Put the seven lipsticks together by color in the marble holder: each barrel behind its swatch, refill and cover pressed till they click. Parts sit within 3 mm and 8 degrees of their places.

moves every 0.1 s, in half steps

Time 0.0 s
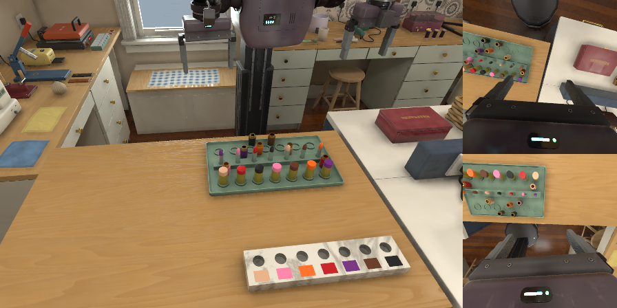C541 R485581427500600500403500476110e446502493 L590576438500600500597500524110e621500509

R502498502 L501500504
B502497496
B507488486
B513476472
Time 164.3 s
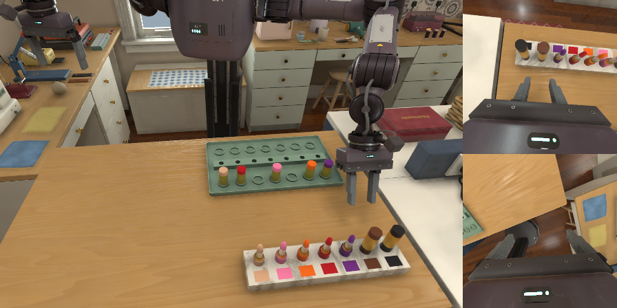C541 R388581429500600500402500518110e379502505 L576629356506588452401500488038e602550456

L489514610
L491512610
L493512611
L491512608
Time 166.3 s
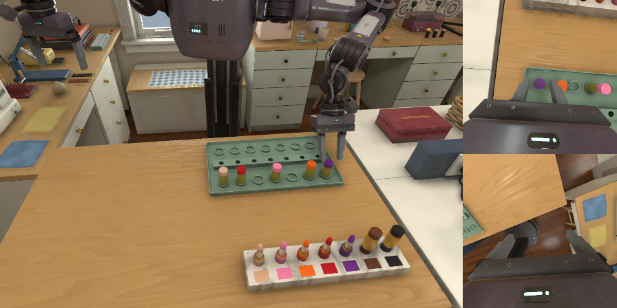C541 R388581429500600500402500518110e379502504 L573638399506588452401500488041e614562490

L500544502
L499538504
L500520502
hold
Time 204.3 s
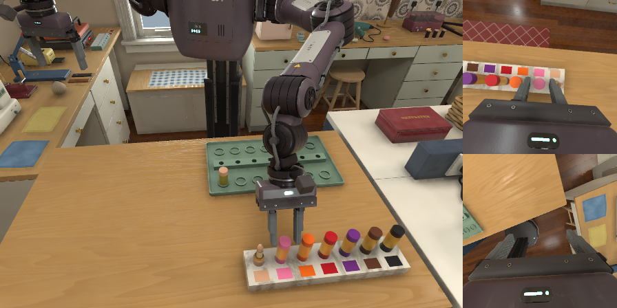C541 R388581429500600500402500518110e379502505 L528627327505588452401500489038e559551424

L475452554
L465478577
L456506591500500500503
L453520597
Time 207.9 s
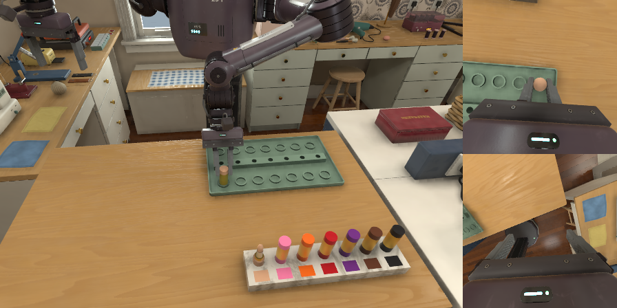C541 R388582429500600500402500518110e379502505 L495641388505588452401499489024e557546424

L516454460
L525456434e515480507
L529458416e511482506
L532462410500500500500e509486506
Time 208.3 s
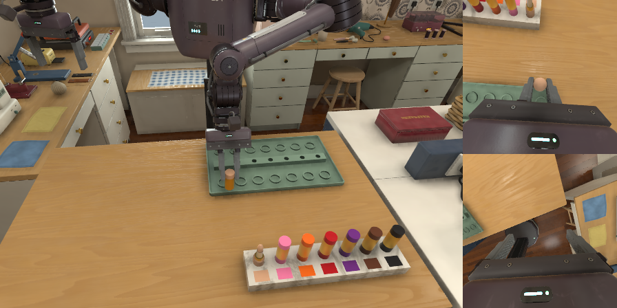C541 R388582429500600500402500518110e379501505 L500632373505588453401500488024e561541426

L532466410
L530464410
L531464412
L529464412
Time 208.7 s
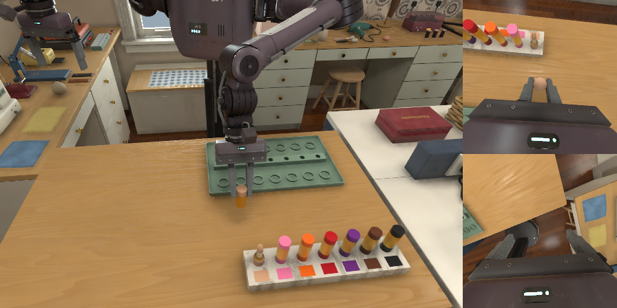C541 R388581429500600500402500518110e379502505 L507625353505588453401500488024e561540427

L530466410
L530468410
L529470414
L528476422
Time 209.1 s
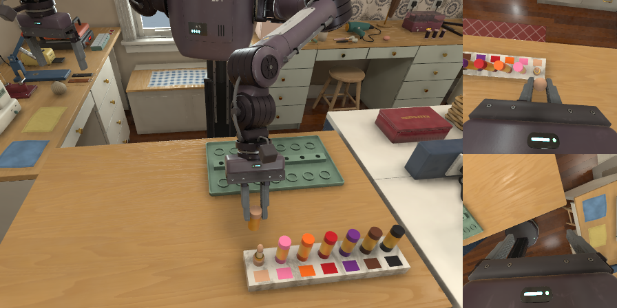C541 R388581429500600500402500518110e379502505 L513618333505588453401500489024e554541425

L522488441
L516500462
L509506483
L504506499
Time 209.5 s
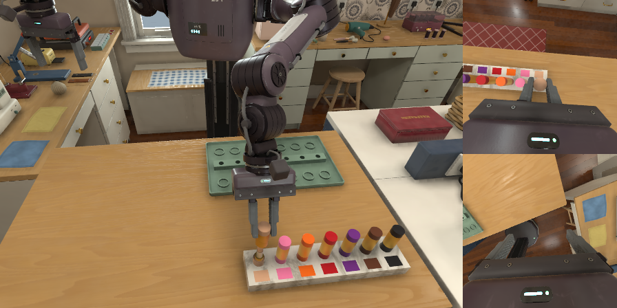C541 R388582429500600500402500518110e379502505 L516619325505588453401500489024e548543423

hold
hold
hold
L503514507488500498500
L502530511480500498500
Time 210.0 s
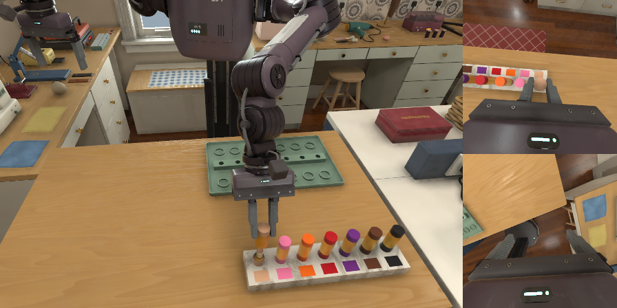C541 R388582429500600500402500518110e379502505 L516620325506586449401500489024e550544423

L502540513486500499500e520512502
L502540509494500501500
L499534504
L502526502
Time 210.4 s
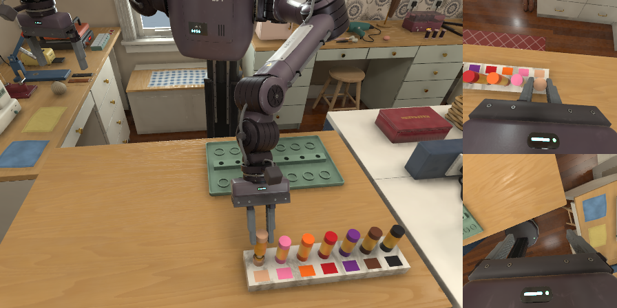C541 R388581429500600500402500518110e379502505 L516629327506582444401500489024e553547423

L502518502
L502512502
L504506503
L506504503
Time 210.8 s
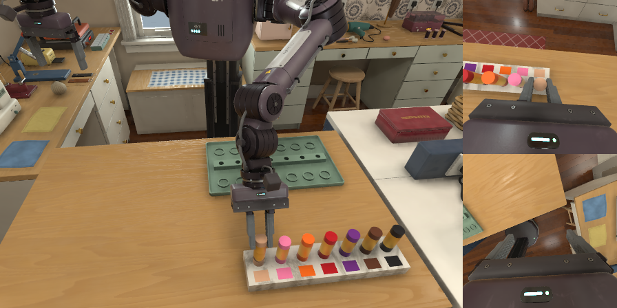C541 R388581429500600500402500518110e379502505 L516632326506582443401500489024e553548423

L502504500
L496504497
L501504496
L507498497502500500500
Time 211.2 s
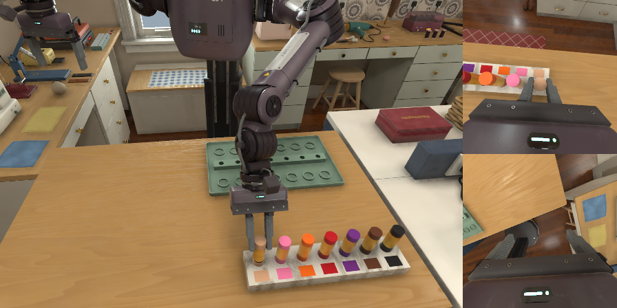C541 R388582429500600500402500518110e379502505 L515633326506583444401500489024e552549423

L506498499508500502500
L502500500514498501500
L500502502510500500500
hold
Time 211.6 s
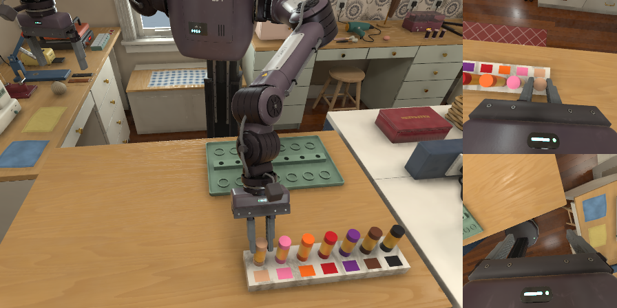C541 R388581429500600500402500518110e379502505 L516633325506587451401500488024e547550422

hold
hold
hold
hold
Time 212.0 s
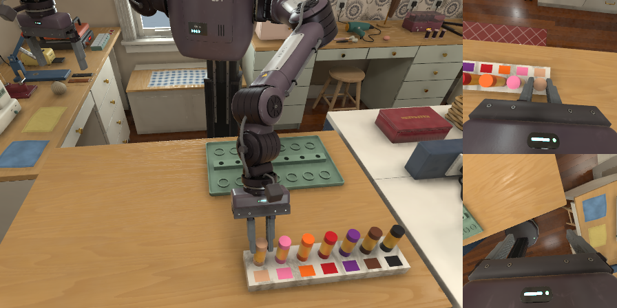C541 R388581429500600500402500518110e379502505 L516633325506587451401500489024e547550422

hold
L502510502502500500500
L502522502504500501500
L501530504
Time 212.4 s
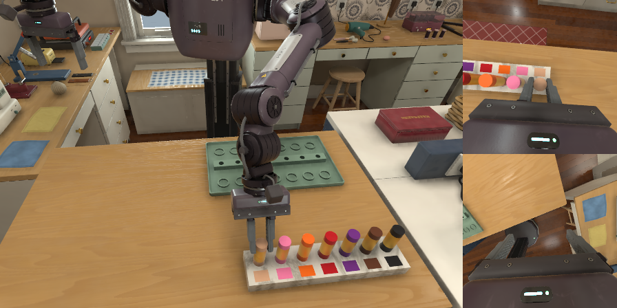C541 R388581429500600500402500518110e379502505 L516633325506587452401500488024e546551422

L502538502
L502538502
L502538500504500501500
hold
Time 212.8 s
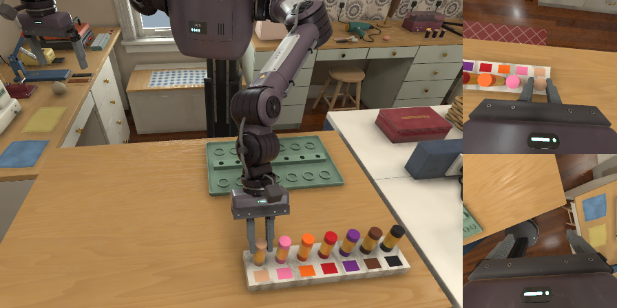C541 R388581430500600500402500518110e379501504 L516634325506587451401500488025e545552422

hold
L503518505
L503502505504500501514
L501500504
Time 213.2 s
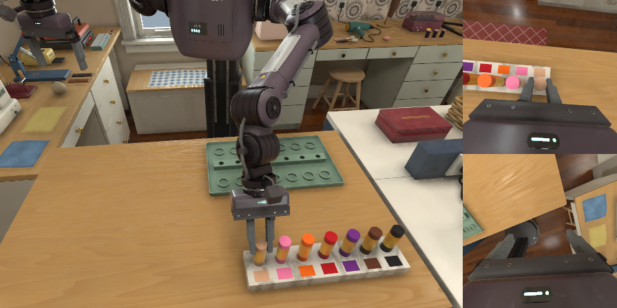C541 R388582428500600500402500518110e379502504 L516634325506587452401500488024e545551422

hold
hold
hold
L503496505
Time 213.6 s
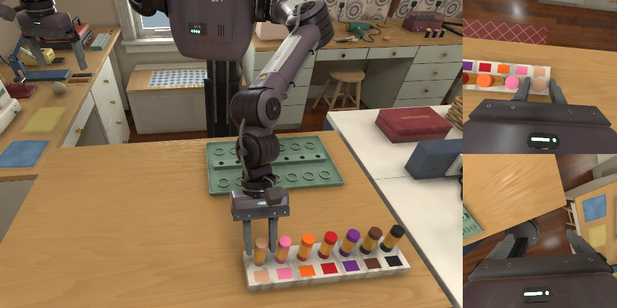C541 R388581429500600500402500518110e379502505 L516634325506588452401500488038e546551422

L504492503
L501476504
L500458510
L495450538
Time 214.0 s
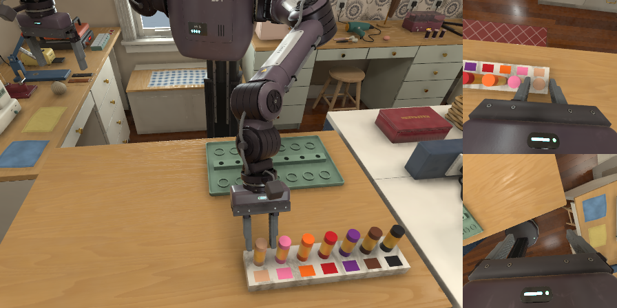C541 R388581429500600500402500518110e379502505 L516629326506588452401500488038e547548422

L487450567500500500521
L483452584
L482456590e541462518
L480460592e533464519
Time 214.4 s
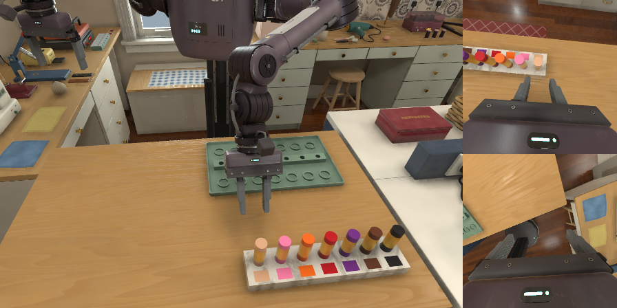C541 R388581429500600500402500518110e379502505 L512619342506587452401500488038e559539426

L478462590502500500500
L479464588
L482468580
L487474565
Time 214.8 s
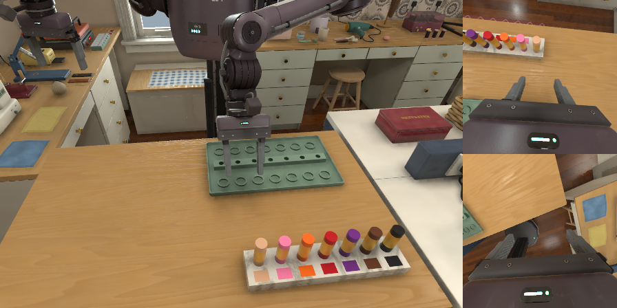C541 R388581429500600500402500518110e379502505 L507611361505588452401500488059e566533430

L491482545
L495492524
L500498508
hold
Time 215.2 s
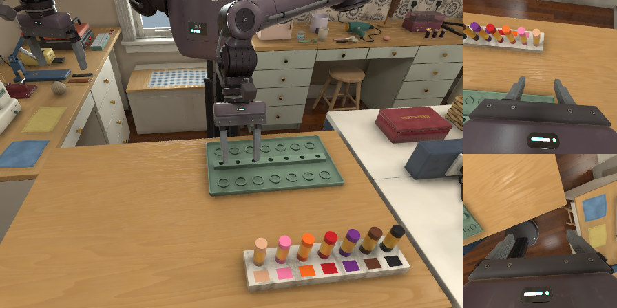C541 R388581429500600500402500518110e379502505 L506608366506588452401500488059e567532431

hold
hold
hold
hold
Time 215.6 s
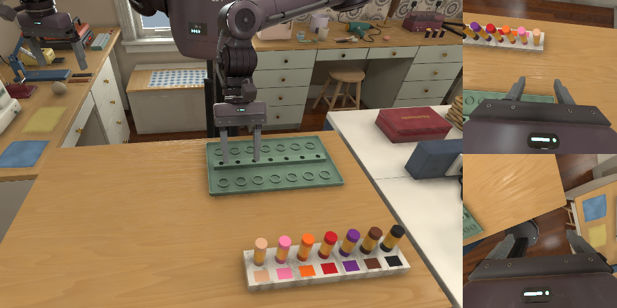C541 R388581429500600500402500518110e379502505 L506608366506588453401500488059e567532431

hold
hold
hold
hold
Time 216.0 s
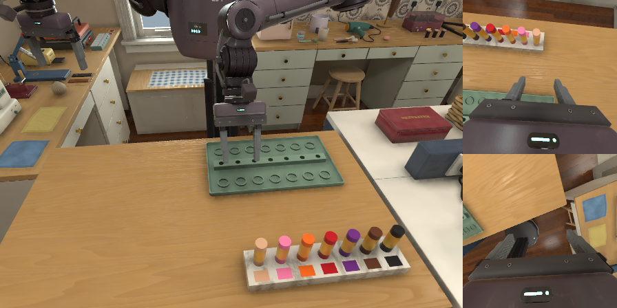C541 R388581429500600500402500518110e379502505 L506609366506588453401500488059e566532431

hold
hold
hold
hold
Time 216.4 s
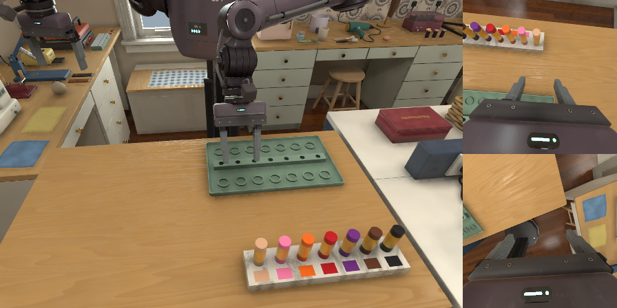C541 R388581429500600500402500518110e379502505 L506609366506588453401500488059e566532431

done
